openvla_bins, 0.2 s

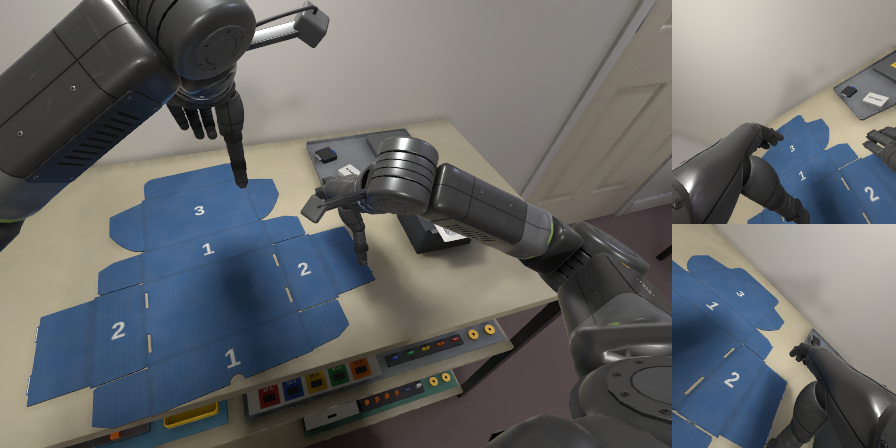R 7 10 573, -4 66 75, -45 -68 58, 96, tips 15 -29 113, 21 121 114, 4 122 115, -13 123 111, -29 118 91. L -143 -96 441, -4 67 74, 44 68 -59, 96, tips 15 12 123, 21 -106 124, 4 -106 125, -13 -107 122, -28 -104 102. Base. Head -26 44. Camera 524, 4 -66 -75

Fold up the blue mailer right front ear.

128 147 155 127 135 136 255 128 122 122 128 134 122 128 135 122 128 134 122 127 132 124 128 128 128 128 128 128 255 128 128 128 128 128 128 128 128 128 128 128 128 128 128 128 128 128 128 128 128
